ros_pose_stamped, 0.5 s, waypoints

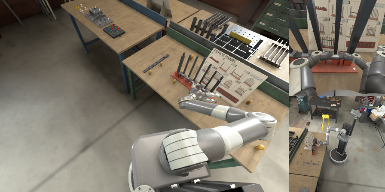R 515 -431 103, 49 -83 -28, -86 -51 2, 35, tips 0 -30 158, 30 122 159, 0 28 161, -30 122 159. Base. Head -10 58. Camera 8 144 956, 52 -9 -85, -17 -98 0
pose: {position: {x: 0.5150, y: -0.4310, z: 0.1034}, orientation: {x: 0.697, y: -0.390, z: 0.519, w: 0.305}}
gripper: {position: 0.0346}
thumb: {thumb_x: 0.0000, thumb_y: -0.0302, thumb_z: 0.1578}
index: {index_x: 0.0303, index_y: 0.1221, index_z: 0.1593}
middle: {middle_x: 0.0000, middle_y: 0.0277, middle_z: 0.1606}
ring: {ring_x: -0.0303, ring_y: 0.1221, ring_z: 0.1594}
base: {forward: 0.0000, left: 0.0000, turn_left: 0.000}
head: {pan: -0.176, tilt: 1.014}

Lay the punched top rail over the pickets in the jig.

pose: {position: {x: 0.5073, y: -0.4178, z: 0.2908}, orientation: {x: 0.696, y: -0.390, z: 0.520, w: 0.306}}
gripper: {position: 0.0355}
thumb: {thumb_x: 0.0000, thumb_y: -0.0308, thumb_z: 0.1580}
index: {index_x: 0.0303, index_y: 0.1264, index_z: 0.1560}
middle: {middle_x: 0.0000, middle_y: 0.0282, middle_z: 0.1606}
ring: {ring_x: -0.0303, ring_y: 0.1258, ring_z: 0.1556}
